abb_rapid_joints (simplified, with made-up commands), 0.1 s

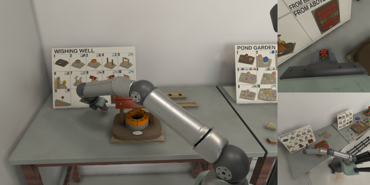R joints 12 63 5 49 -44 68 97, 730 -262 933, -1 -60 -80, -100 1 0, 29. Torso joints 519. Camera 71 585 1611, 40 -78 -48, -89 -45 -1
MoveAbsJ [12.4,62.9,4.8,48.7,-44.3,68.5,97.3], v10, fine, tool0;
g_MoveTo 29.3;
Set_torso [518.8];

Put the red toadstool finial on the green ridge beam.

MoveAbsJ [12.4,62.3,4.8,48.4,-44.1,69.1,96.7], v40, fine, tool0;
g_MoveTo 17.6;
